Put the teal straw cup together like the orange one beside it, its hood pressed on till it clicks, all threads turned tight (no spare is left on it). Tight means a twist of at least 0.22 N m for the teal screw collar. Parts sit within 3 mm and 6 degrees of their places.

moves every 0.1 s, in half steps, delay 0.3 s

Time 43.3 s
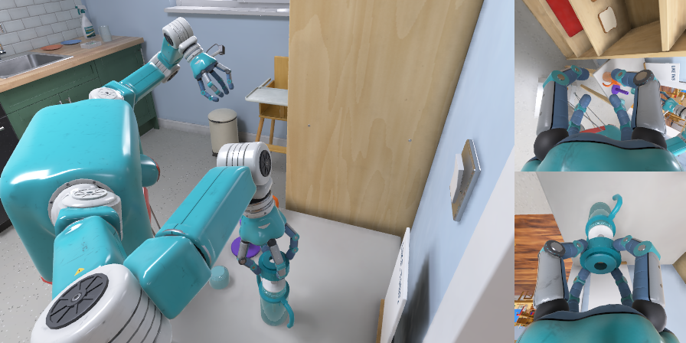C534 R498621354519598491592485536051t500468622i532500623m500533623r468500623e457572294 L466589495558577473580440500046t500529623i530500623m500470623r471500623e405587562

R497526500
R498522501
R498520501
R499522498
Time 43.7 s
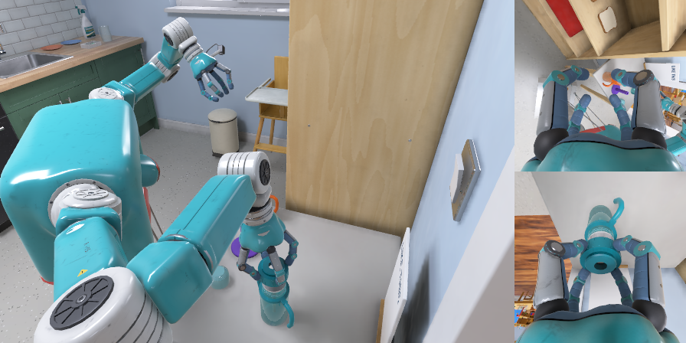C534 R498626354519598491592485536051t500469622i532500623m500533623r468500623e457573294 L466589495558577473580440500046t500529623i530500623m500470623r471500623e405587562

R499520498
R497510500
R498502501
hold
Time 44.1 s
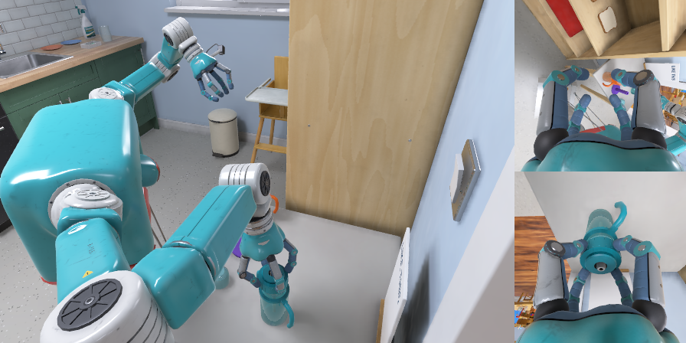C534 R498632354519598491592485536051t500469622i532500623m500533623r468500623e457574293 L466589495558577473580440500046t500529623i530500623m500470623r471500623e405587562

hold
R500502500t500517494i476500491m500475491r525500491
Rt500506499i491500498m500491498r509500498
R502504499500498500500t500499500i501500500m500501500r499500500
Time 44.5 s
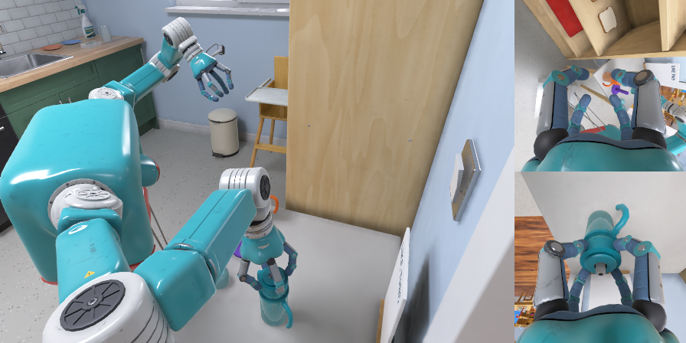C534 R498633354519598491592485536051t500469622i532500622m500533623r468500623e458575293 L466589495558577473580440500046t500529623i530500623m500470623r471500623e405587562

R502504499501498502500t500498500i502500500m500502500r498500500
R502504499506498511500t500497500i503500500m500503500r498500500
R502502499510498520500t500496500i504500500m500503500r497500500
R502500499513498525500t500494500i506500500m500505500r495500500
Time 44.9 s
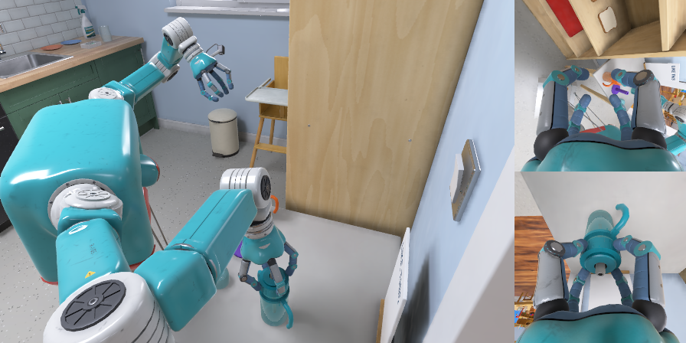C534 R498633354519598491592485536053t500468623i533500623m500534623r466500623e458575294 L466589495558577473580440500046t500529623i530500623m500470623r471500623e405587562

R502498499511492524500m500504500
R502496499503460515500r497500500
R500496500501432504500m500501500
R497498500500448500500
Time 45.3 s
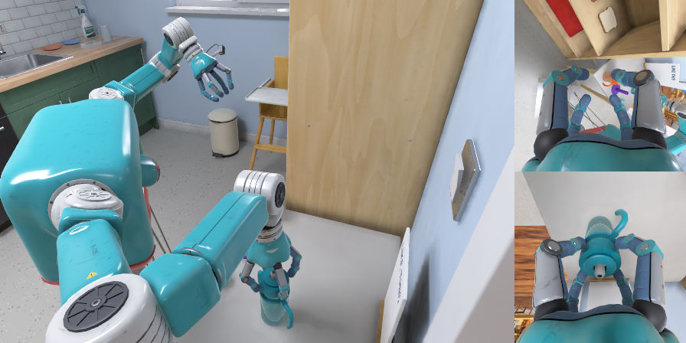C534 R499634354507600498593495537061t500463623i537500623m500538623r463500623e458575293 L466589495558577473580440500046t500529623i530500623m500470623r471500623e405587562

hold
hold
hold
Rt500504500i496500500m500495500r505500500
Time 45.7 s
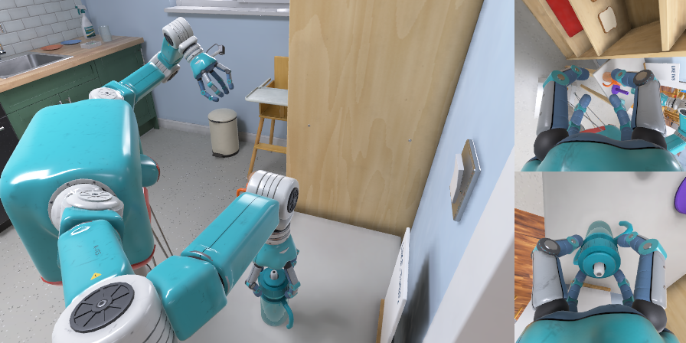C534 R499634354500600500575500566067t500460623i540500623m500540623r460500623e459576294 L466589495558577473580440500046t500529623i530500623m500470623r471500623e405587562

hold
Rt500504500i496500500m500495500r505500500
R500496500t500504500i496500500m500495500r505500500
Rt500504500i496500500m500495500r505500500
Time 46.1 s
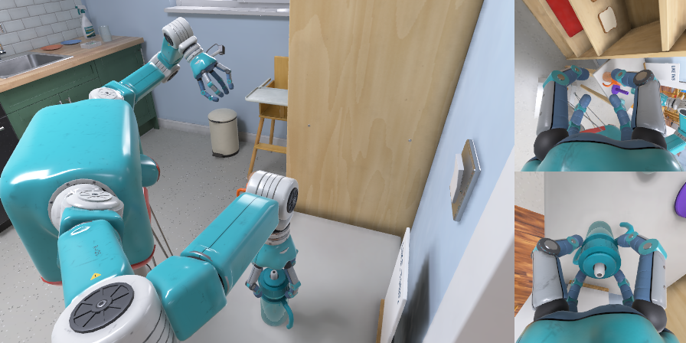C534 R499634354500600500574500567066t500461623i540500623m500540623r460500623e459576294 L466589495558577473580440500046t500529623i530500623m500470623r471500623e405587562

Rt500504500i496500500m500495500r505500500
Rt500499500i496500500m500501500r499500500
Rt500505499i493500499m500492498r508500498
Rt500515495i480500493m500478492r522500492
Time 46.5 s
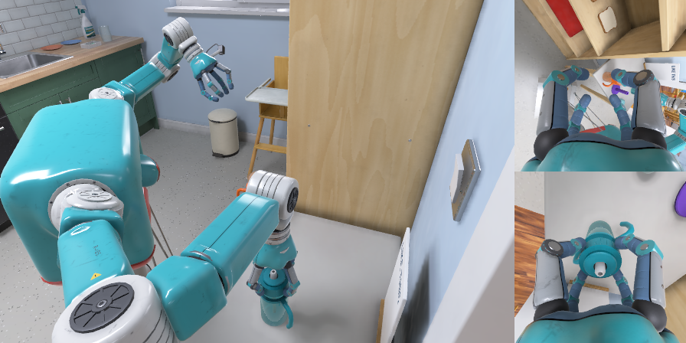C534 R499634354500600500574500567056t500465623i535500623m500534623r465500623e459576294 L466589495558577473580440500046t500529623i530500623m500470623r471500623e405587562

Rt500524491i469500486m500466485r535500484
R499504498t500525489i466500483m500465482r536500482
R499514498t500524490i467500484m500465483
R499518498501524502500r535500483
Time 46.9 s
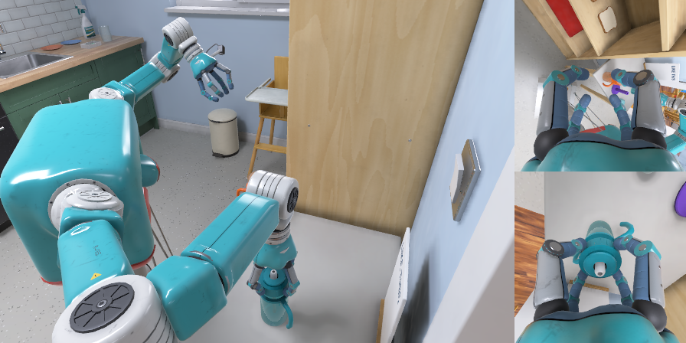C534 R499634354500600500574500567053t500467623i533500623m500533623r467500623e459576294 L466589495558577473580440500046t500529623i530500623m500470623r471500623e405587562

R499518498501568502500
R499516498501598502500
R499516498500608503500
R499516498500610503500
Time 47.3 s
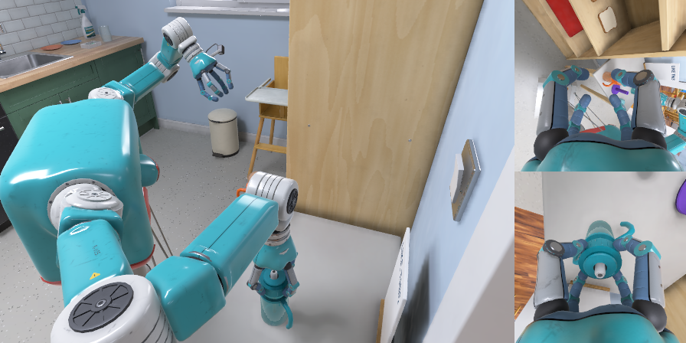C534 R499635354501600500579499562051t500468622i532500622m500532622r468500622e459576294 L466589495558577473580440500046t500529623i530500623m500470623r471500623e404587562

R499516498501610502500
R496516498501610502500e498496501
R496516498501610502500
R499516498501610502500
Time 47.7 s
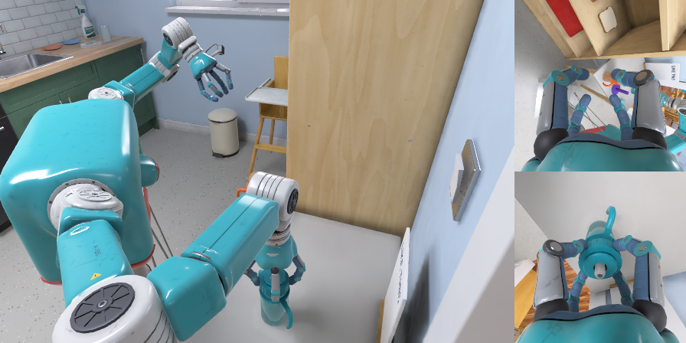C534 R499635354500600500600500490051t500468622i532500622m500532622r468500622e459577294 L466589495558577473580440500046t500529623i530500623m500470623r471500623e404587562

R499516498501610502500
R499516498501610502500
R499516498501610502500
R497514500501610502500
